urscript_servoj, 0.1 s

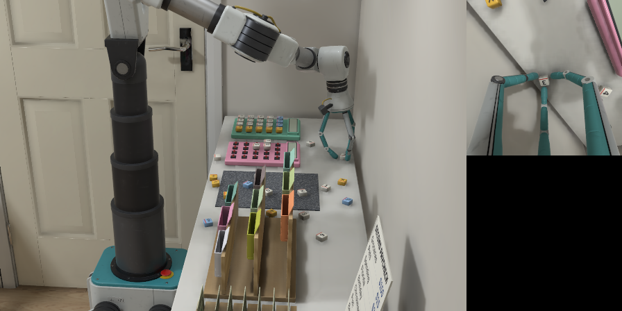R joints 66 8 -102 70 62 -67 -43, 626 37 15, 15 -3 -99, -41 91 -8, 31, tips 0 -22 200, 19 11 199, -19 11 199. Torso joints 489. Base. Camera 465 -1842 853, -8 91 -41, 100 9 0
servoj([1.1470, 0.1454, -1.7740, 1.2301, 1.0759, -1.1724, -0.7518])
rq_move(209)
set_thumb([0.000, -0.022, 0.200])
set_index([0.019, 0.011, 0.199])
set_middle([-0.019, 0.011, 0.199])
set_torso([0.489])
set_base([0.000, 0.000, 0.0000])

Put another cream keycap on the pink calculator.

servoj([1.1460, 0.1450, -1.7749, 1.2288, 1.0738, -1.1706, -0.7509])
rq_move(221)
set_thumb([0.000, -0.017, 0.200])
set_index([0.016, 0.010, 0.199])
set_middle([-0.016, 0.009, 0.199])
set_base([0.000, 0.000, -0.0001])
